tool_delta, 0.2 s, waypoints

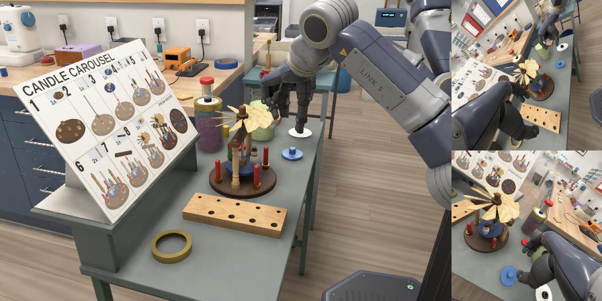R 199 386 1018, -5 99 -13, -95 -1 30, 38, tips 15 20 124, 24 73 126, 6 73 126, -10 40 66, -22 40 59. L 121 297 687, 0 100 0, 39 0 -92, 60, tips 15 -9 125, 24 -85 125, 6 -84 125, -10 -40 66, -21 -39 59. Base. Camera 1380, -1 47 88, 100 2 0

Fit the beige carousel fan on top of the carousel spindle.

done
